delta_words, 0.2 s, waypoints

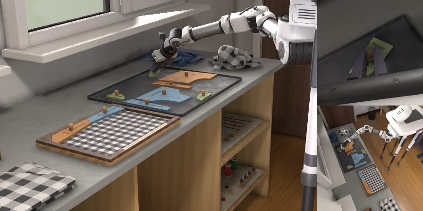R -35 636 2314, -45 72 53, 76 -1 65, 14. Base. Camera 670, -1 33 94, 100 3 0

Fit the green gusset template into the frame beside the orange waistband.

R up 21 near 1 tipaway 0 close 14
